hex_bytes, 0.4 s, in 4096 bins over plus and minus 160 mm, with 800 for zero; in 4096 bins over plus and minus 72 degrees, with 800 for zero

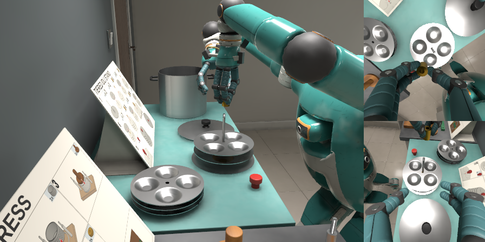R 112 279 1006, 2 75 -66, -99 -10 -13, 64, tips 0 -41 146, 12 40 147, -12 40 147. L 125 258 845, -2 100 -1, 61 2 79, 10, tips 0 12 145, 12 -16 146, -12 -14 146. Base. Camera 1356, -1 36 93, 100 2 0

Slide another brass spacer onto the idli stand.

8008008008008008007F180080080080080080080080080092190D8F47F48018FDFFF800800800800800800800800800800800800
